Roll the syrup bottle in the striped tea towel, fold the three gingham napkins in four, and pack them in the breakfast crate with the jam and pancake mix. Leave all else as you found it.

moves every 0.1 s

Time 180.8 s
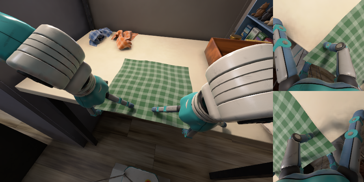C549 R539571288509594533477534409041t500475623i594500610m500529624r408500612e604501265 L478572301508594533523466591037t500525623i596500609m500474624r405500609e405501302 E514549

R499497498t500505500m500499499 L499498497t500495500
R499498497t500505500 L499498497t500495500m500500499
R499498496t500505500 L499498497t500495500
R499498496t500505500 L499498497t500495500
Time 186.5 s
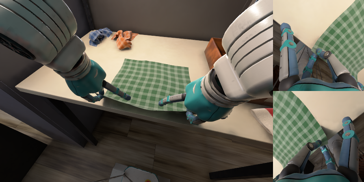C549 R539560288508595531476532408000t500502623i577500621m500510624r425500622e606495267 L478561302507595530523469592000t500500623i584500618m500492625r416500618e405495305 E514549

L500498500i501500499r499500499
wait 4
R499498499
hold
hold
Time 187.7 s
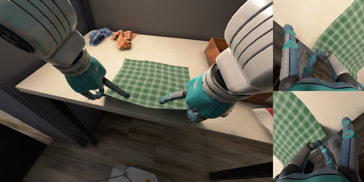C549 R539559289508595530476531408000t500502623i576500622m500510624r425500622e606494267 L478560302507595530523469592000t500500623i581500620m500492625r419500620e405494305 E514549

R501489505 L502489505499500500500
R502486507499500501500 L502486507
R503484509498500501500 L502484509498500500500
R503483511 L503483511
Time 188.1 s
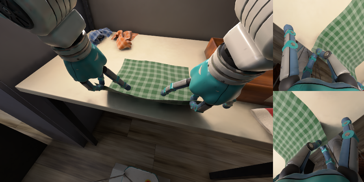C549 R540553293507596528476529407000t500502623i576500622m500510624r425500622e607490268 L479554306507596528523471593000t500500623i581500620m500492625r419500620e405490307 E514549

R503483513498500500500 L504483513498500501500
R503483515 L504483514498500501500
R504484516498500501500 L505483517498500500500
R505486517498500501500 L505485518498500500500
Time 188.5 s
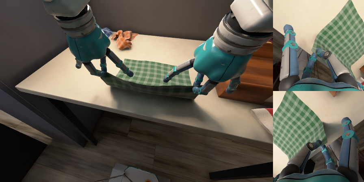C549 R542547299506597525476526407000t500502623i576500622m500510624r425500622e608485269 L481548313506597525523474594000t500500623i581500620m500492625r419500620e406485309 E514549

R505487519498500500500 L505487518498500501500
R505487520498500500500 L505488519497500501500
R505488521498500501500 L506488521497500500500e506488505
R506489522498500501500 L506489522497500500500
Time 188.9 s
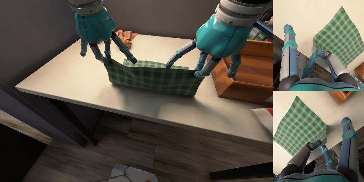C549 R544542308506597522476523406000t500502623i576500622m500510624r425500622e608480271 L484543322505598521524478595000t500500623i581500620m500492625r419500620e408480311 E514549

R506491522497500501500 L506491522497500501500
R506493522 L506493522497500501500
R505496522498500501500 L506496522497500500500
R506500521498500501500 L506499521497500500500
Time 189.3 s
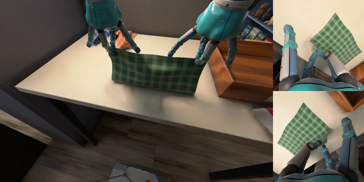C549 R546540318504598518475519405000t500502623i576500622m500510624r425500622e607478272 L486541332504599516524483596000t500500623i581500620m500492625r419500620e411478312 E514549

R506503521498500500500 L505502521497500501500
R506506521498500500500 L505505522498500501500
R506507521498500501500 L506508521498500500500
R506509521498500501500 L505510521497500500500
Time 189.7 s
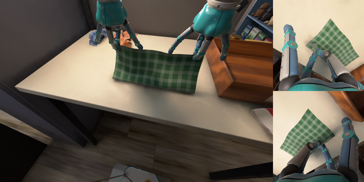C549 R549543328504599515475515404000t500502623i576500622m500510624r425500622e603479273 L489544341503599512524488596000t500500623i581500620m500492625r419500620e417479314 E514549

R506511520498500500500 L505511520497500501500
R505511519498500500500 L505511519498500501500
R505511517498500501500 L505511518498500500500
R504512516 L504512517498500500500
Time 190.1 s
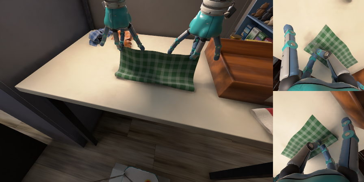C549 R551549336503599511475512404000t500502623i576500622m500510624r425500622e597482275 L491550349502600508524492597000t500500623i581500620m500492625r419500620e424482314 E514549

R504513515499500500500 L504513515498500500500
R503513513 L504513513498500501500
R503512511499500500500 L503512511
R503510508 L502510508499500500500
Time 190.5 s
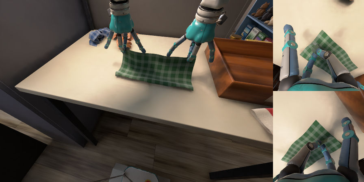C549 R553555342503600509475510404000t500502623i576500622m500510624r425500622e591485277 L492556355501600505524495597000t500500623i581500620m500492625r419500620e431485314 E514549

R502508506 L501508506
R501505505500500500500 L501506504
R501503503 L501504503500500500500
R500501501
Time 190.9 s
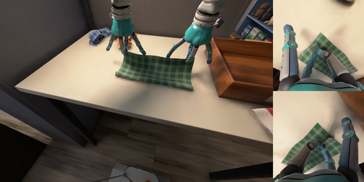C549 R553558344503600509475509404000t500502623i576500622m500510624r425500622e587486277 L493559357501600504524496597000t500500623i581500620m500492625r419500620e434486314 E514549

R500500500500500500500 L500499500
L500498499500500500500
hold
hold
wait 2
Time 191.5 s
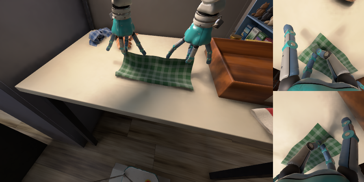C549 R553558344503600509475509404000t500502623i576500622m500510624r425500622e587487277 L493559357501600504524496597000t500500623i581500620m500492625r419500620e435487314 E514549

R500499500 L500500500
R501501502 L500501502
R501503504 L500504503499500500500
R502504505499500500500 L500505504
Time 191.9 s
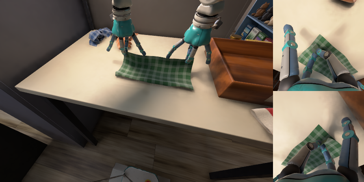C549 R554559345503600509475509404000t500502623i576500622m500510624r425500622e585487278 L493561358501600503524497597000t500500623i581500620m500492625r419500620e436487313 E514549

R502505505 L501506504
R502506505 L501506504
R502506505 L501506504499500501500
R502506505500500501500 L501506504
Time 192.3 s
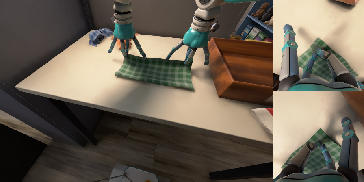C549 R555562348502600508475508403000t500502623i576500622m500510624r425500622e579489278 L494564361500600502524498597000t500500623i581500620m500492625r419500620e441489313 E514549

R502506506 L501506504
R501507505 L500507504500500500500
R500506505 L501507504499500500500
R501506503500500499500 L501506504
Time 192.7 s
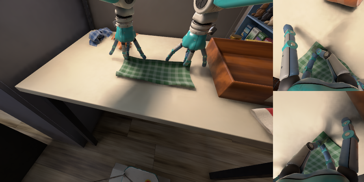C549 R556566350502600507475508403000t500502623i576500622m500510624r425500622e570490279 L494567363500600500524500597000t500500623i581500620m500492625r419500620e446490311 E514549

R501503500e472500500 L501504502
Re486500500 L500502501500500500500
hold
Lr497500498
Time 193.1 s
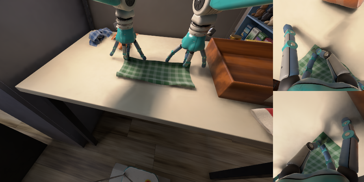C549 R556567350502600507475508403000t500502623i576500622m500510624r425500622e562490278 L494569363500600500524500597000t500500624i581500620m500492625r419500620e450491310 E514549

L500499499i503500498
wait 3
Rt500510492i502500499m500480488r498500499 Lt500488491i502500498m500521486
R500498500t500499497i510500495m500491493r491500496 L500498500t500499496i509500494m500510492r494500496
R501498500501500500500t500484501i515500491m500503498r484500491 L500498501t500513499i514500490m500496497r489500492
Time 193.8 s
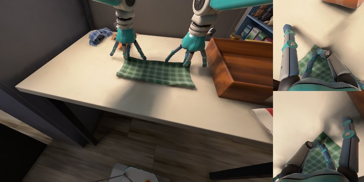C549 R556567351502600508475508403000t500499622i581500620m500509623r420500620e562490278 L494569364500600500524500597000t500502623i583500619m500493623r417500619e450491310 E514549

R501498501t500481502i514500491m500508500r485500491e506500499 L501498502t500518501i513500491m500490499
R501499501501500500500t500482501i510500493m500510501r487500490e502499499 L501498503t500517501i507500494m500488500
R501499501501500500500t500491500i509500493m500508502e495498499 L501498503t500510500i504500497m500491501
R500497501t500498499m500503500 L501497502t500502500i504500496m500496501
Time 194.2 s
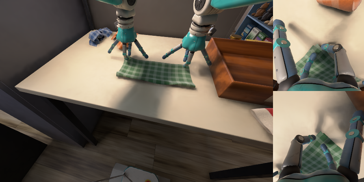C549 R556567352503600509475509404023t500481623i594500610m500518623r406500610e562489278 L495569365500600500524500597023t500519623i593500611m500482623r411500614e453491310 E514549

R500498500501500499500m500501500r497500498 L500498502
R500498501 Li502500498
R500498501501500500500e494499498 L501498501
L500498500
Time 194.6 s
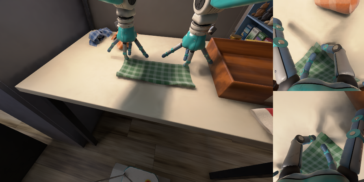C549 R556566352503599510475511404023t500482623i596500609m500518623r403500608e561489278 L495568366500600500524500597023t500518623i596500608m500482623r410500614e456491309 E514549

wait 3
Lr497500497
hold
hold
L499498499r496500497
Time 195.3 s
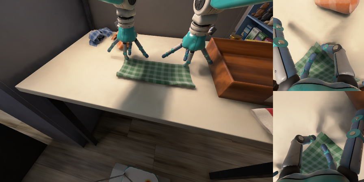C549 R556567352503599510475511404023t500482623i596500609m500518623r404500608e561489278 L495569366500600500524500597023t500518623i596500608m500482623r411500615e456491309 E514549

hold
hold
Lr497500497
Lr497500497
L500498500r497500497
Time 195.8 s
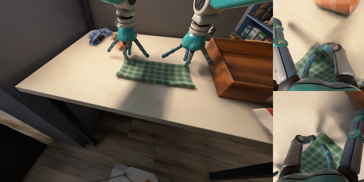C549 R556567352503599510475511404023t500482623i596500609m500518623r404500608e561489278 L495568366500600500524500597023t500518623i596500608m500482623r408500612e456491309 E514549

L501498501r496500496
L501497501501500500500
hold
hold
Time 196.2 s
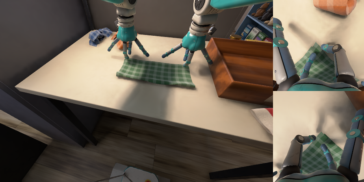C549 R556567352503599510475511404023t500482623i596500609m500518623r404500608e561489278 L495568367500600501524499597023t500518623i596500608m500482623r408500612e457490309 E514549

L500499499
hold
hold
R499496500e515498500 L499494499t500508500m500492500
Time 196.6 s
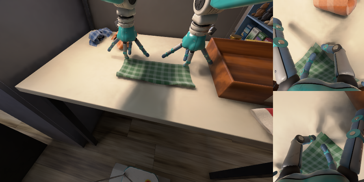C549 R556567352503599510475511404023t500482623i596500609m500518623r404500608e561489278 L495568367500600501524499597023t500518623i596500608m500482623r408500612e457490309 E514549

R499493498e532498502 L499489499t500516500m500484500
R501491496e534497500 L498483499t500521500m500479500
R500487496e528496499 L498478497m500484500
R499484495500501500500e524494499 L495474495
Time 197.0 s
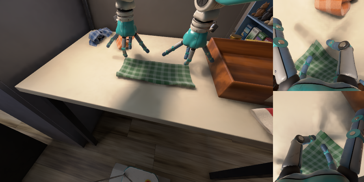C549 R556563352503599511475511404023t500482623i596500609m500518623r404500608e573488279 L494562366500600501524499597059t500537624i596500608m500464624r408500612e450488312 E514549

R498482494 L494473494
R499481494500501501500 L493475492501500499500
R499482494500501501500 L490479489502500499500
R499484494500502500500 L485481484503500499500
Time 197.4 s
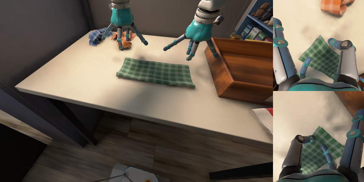C549 R556556349503599511474511404023t500482623i596500609m500518623r404500608e582485279 L491552363501600503524497597066t500540623i596500608m500461623r408500612e437483315 E514549

R498486493500502500500 L482482480504500499500
R498488493499504501500 L480484476504500499500
R497490494499506501500 L479485473504500499500
R496491495499506501500 L479487470503500499500
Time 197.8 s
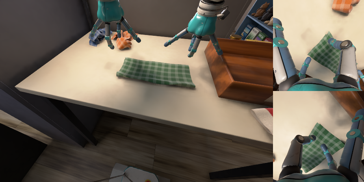C549 R555551347503599510468510406023t500482623i596500609m500518623r404500608e586482279 L483546354502600510524490597066t500540623i596500608m500461623r408500612e419479314 E514549

R495491495499506501500 L479489469503500499500
R493492495499507501500 L481491467503501499500
R492492496499507501500 L483493468504501499500
R491492496499507501500 L486496468504500499500
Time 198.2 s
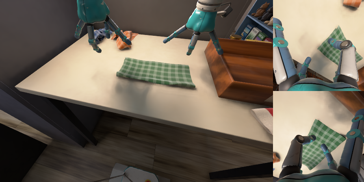C549 R552549346502600508458508409023t500482623i596500609m500518623r404500608e587481279 L475542341504599515524484596066t500540623i596500608m500461623r408500612e404476310 E514549

R491493496498507501500 L489498468503500499500
R490494497499507501500 L492499468503500500500
R490494497499507500500 L492500468503500500500
R489495497499506500500 L493502469503500499500
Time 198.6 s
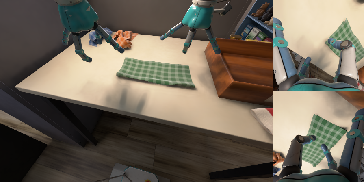C549 R548546344502600506449506414023t500482623i596500609m500518623r404500608e584480280 L471542328505598521524479595066t500540623i596500608m500461623r408500612e397476306 E514549

R489496497499506501500 L493503472503500499500
R490497498499505501500 L494503475503500500500
R493498498499504501500 L495503479502500500500
R495499498500503500500 L496502485
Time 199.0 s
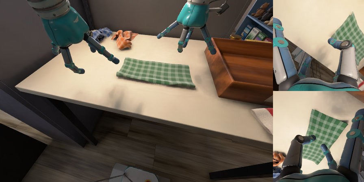C549 R544546344501600504443504418023t500482623i596500609m500518623r404500608e582480280 L468544317507597525523475594066t500540623i596500608m500461623r408500612e393478304 E514549

R496499499500502500500 L497501489501500500500
R497498499 L499500494
R499498499
L500499499
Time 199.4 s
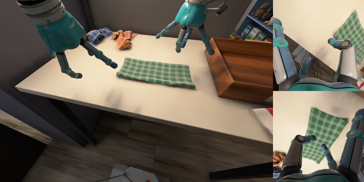C549 R543546343501600504441504419023t500482623i596500609m500518623r404500608e581480280 L468544315507596525523474594066t500540623i596500608m500461623r408500612e392479303 E514549

hold
hold
Rt500492503i497500503m500508503r503500503
Rt500475506i489500508m500525506r511500508
Rt500458503i481500512m500543503r519500512
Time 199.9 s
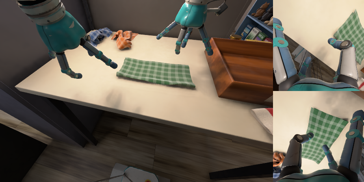C549 R543546343501600504441504419050t500468628i591500613m500531627r409500613e581480280 L468544315507597525523474594066t500540623i596500608m500461623r408500612e392479303 E514549

Rt500457498i480500512m500547498r521500512
Rt500467495i485500508m500535495
Ri492500504m500519495
hold
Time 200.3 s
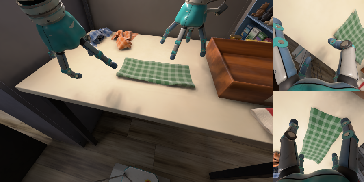C549 R543546343501600504441504419126t500428624i574500623m500571624r426500622e581480280 L468544315507597525523474594066t500540623i596500608m500461623r408500612e392479303 E514549

Rt500498499
Rt500504499i495500500m500497499r506500500
R497498499500502500500i494500500m500496499
R493499499500503500500t500504500m500496500r505500500
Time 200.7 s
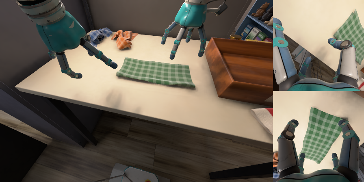C549 R542546343501600504440504420124t500431623i568500623m500568623r432500623e580480280 L468544315507597525523474594066t500540623i596500608m500461623r408500612e392479303 E514549

R488500499499505500500i497500501m500497501r503500501
R484501498499507500500t500507502i490500503m500489503r511500503
R482502498500509500500t500501501i497500501m500497501r504500501
R481505499500509501500t500506502i489500502m500489502r511500502
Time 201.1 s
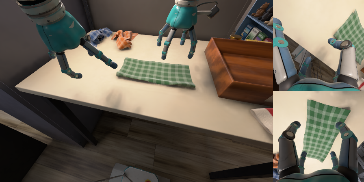C549 R536547343501600503431503427114t500435625i562500625m500562625r439500625e575481281 L468544315507597525523474594066t500540623i596500608m500461623r408500612e392479303 E514549

R482507499499510501500t500498498i504500498m500505498r495500498
R484508499499510500500t500498498i505500498m500505498
R485509499499510500500r492500498
R487510499500509500500
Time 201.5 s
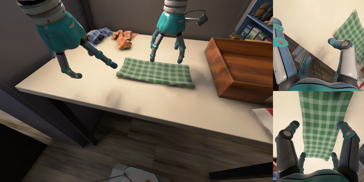C549 R529551343500600501422501438119t500433623i565500623m500566624r435500623e565483281 L468544315507597525523474594066t500540623i596500608m500461623r408500612e392479303 E514549

R488511499500508501500
R490512499500508501500
R492511499500505500500
R496507499
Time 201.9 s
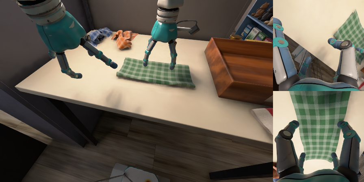C549 R525557343500600501416500445120t500433623i566500623m500566623r434500623e556485279 L468544315507597525523474594066t500540623i596500608m500461623r408500612e392479303 E514549

hold
R500499499500500500500
hold
hold
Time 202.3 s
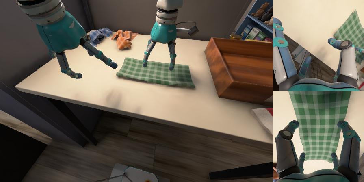C549 R525557343500600501416500445120t500433623i566500623m500566623r434500623e555486279 L468544315507597525523474594066t500540623i596500608m500461623r408500612e392479303 E514549

hold
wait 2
R500500499
hold
R500500499
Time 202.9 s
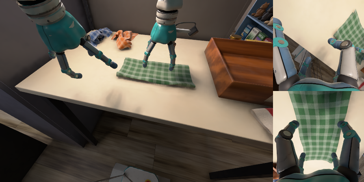C549 R525557343500600501416500445120t500433623i566500623m500566623r434500623e555486279 L468544315507597525523474594066t500540623i596500608m500461623r408500612e392479303 E514549

hold
hold
hold
R500501499 L500501499e498510497
R500508499e497508500 L500508499e496533491
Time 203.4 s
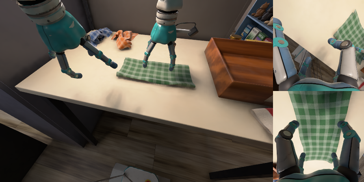C549 R525558343500600501416500445120t500433623i566500623m500566623r434500623e554486278 L468545315507596525523474594066t500540623i596500608m500461623r408500612e392481303 E514549

R500515499e499515500 L499515499e496550487
R500516500e501518501 L499517499e498552487
R500510500e502514501 L500512500e500542488
R500503500e501506501 L500504499e501527491
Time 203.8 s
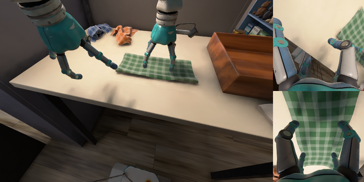C549 R525558343500600500416500445120t500433623i566500623m500566623r434500623e554486278 L468545315507597525523474594066t500540623i596500608m500461623r408500612e391494297 E514549

R500499499 Le500512495
hold
hold
hold
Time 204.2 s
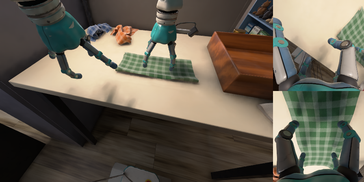C549 R525558343500600501416500445120t500433623i566500623m500566623r434500623e555486279 L468545315507596525523474594066t500540623i596500608m500461623r408500612e391497296 E514549

R501500498
R502501498500501500500
R504502498500502500500
R503503497500502500500
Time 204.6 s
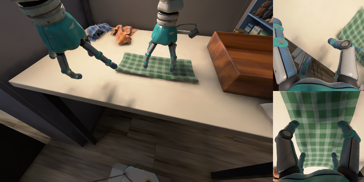C549 R526559342500600500416500446120t500433623i566500623m500566623r434500623e556486279 L468545315507596525523474594066t500540623i596500608m500461623r408500612e391497296 E514549

R504503497
R504503497500501500500
R504502498499502500500
R503501498
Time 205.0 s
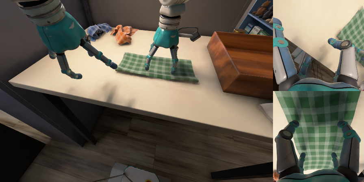C549 R528560342500600500414500449120t500433623i566500623m500566623r434500623e558487279 L468545315507596525523474594066t500540623i596500608m500461623r408500612e391497296 E514549

hold
hold
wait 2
R500499499
R500500499
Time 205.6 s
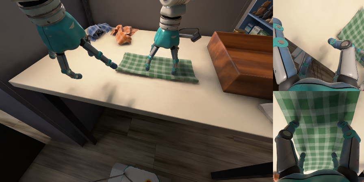C549 R528561341500600500414500449120t500433623i566500623m500566623r434500623e559488279 L468545315507596525523474594066t500540623i596500608m500461623r408500612e391497296 E514549

R500501500
R499502500
R499501499
R500501499
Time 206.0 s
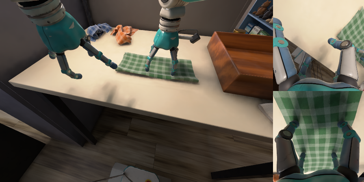C549 R528562342500600499414500449120t500433623i566500623m500566623r434500623e557488278 L468545315507596525523474594066t500540623i596500608m500461623r408500612e391497296 E514549

R501501499
R500501499
R500501499
hold
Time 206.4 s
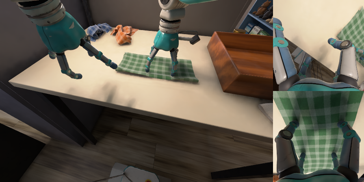C549 R528563342500600500414500449120t500433623i566500623m500566623r433500623e556488278 L468545315507596525523474594066t500540623i596500608m500461623r408500612e391497296 E514549

R500501499
Rt500501501
hold
hold
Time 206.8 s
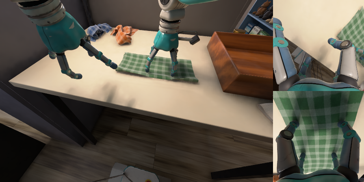C549 R528563342500600500414500449120t500433623i567500623m500567623r433500623e556489278 L468545315507596525523474594066t500540623i596500608m500461623r408500612e391497296 E514549

R500500498500500500500
R500501497500501500500
R500501497500503500500
R500500496499505500500
